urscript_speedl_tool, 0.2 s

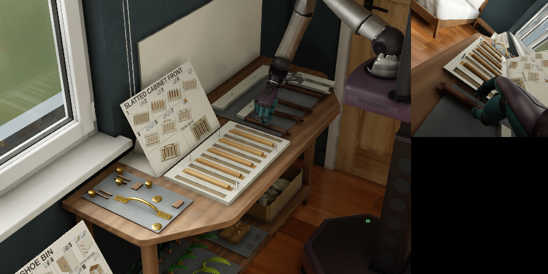R 238 1336 2147, -2 100 -3, -56 -4 -82, 22, tips 15 29 124, 23 65 126, 6 65 125, -10 40 66, -21 39 60. Base. Camera 1382, -1 55 83, 100 1 0

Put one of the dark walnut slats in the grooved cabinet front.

speedl(in_tool([0.000, 0.005, 0.004, 0.00, 0.00, 0.00]), a=5)
rq_move(199)
set_thumb([0.000, 0.000, 0.000])
set_index([0.000, 0.000, 0.000])
set_middle([0.000, 0.000, 0.000])
set_ring([0.000, 0.000, 0.000])
set_little([0.000, 0.000, 0.000])
set_base([0.000, 0.000, 0.00])
